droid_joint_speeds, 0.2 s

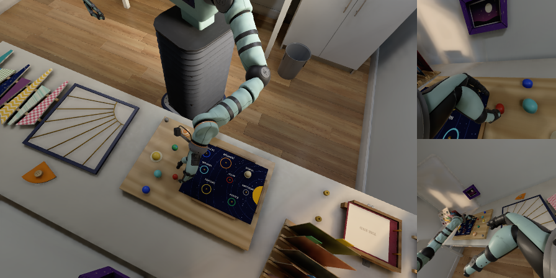R joints 49 57 -23 126 -97 60 -117, 394 -40 329, -45 86 -24, 88 38 -28, 81, tips 13 -10 103, 18 89 104, 3 90 105. L joints 25 61 -12 79 55 -56 94, 592 521 73, 45 -31 -84, -57 -82 0, 23, tips 13 -15 104, 13 -64 105, 6 -37 62. Torso joints 241. Base. Camera 708 705 807, -35 -25 -90, -69 72 7

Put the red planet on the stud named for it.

[0.00, 0.00, 0.00, 0.00, 0.00, 0.00, 0.00, 0.00, 0.000, 0.000, 0.000, 0.000, 0.000, 0.000, 0.000, 0.000, 0.000, 0.08, -0.17, -0.08, -0.15, -0.18, 0.09, -0.01, 0.80, 0.000, -0.012, 0.000, 0.000, 0.010, 0.000, 0.000, 0.000, 0.000, 0.000, 0.000, 0.000, 0.00]
